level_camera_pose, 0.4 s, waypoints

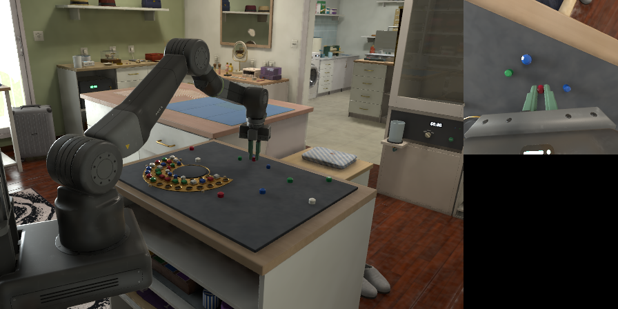R 93 488 1371, 0 100 0, 95 0 -31, 14. Base. Camera 533, 1 33 94, 100 -2 0
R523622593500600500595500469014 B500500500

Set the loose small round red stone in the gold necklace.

R494616571500600500598500482000
